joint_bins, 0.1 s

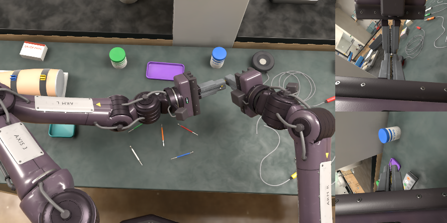R joints 74 -8 -53 56 -64 -16 -29, 579 254 142, 19 73 -66, -22 -62 -75, 3. L joints 82 91 -114 126 26 -9 -161, 548 262 146, 92 -38 -7, -28 -53 -80, 2. Torso joints 652. Camera 194 93 945, 23 25 -94, 73 -68 0

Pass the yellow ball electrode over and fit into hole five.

128 128 128 128 128 128 128 50 128 128 128 128 128 128 128 0 128
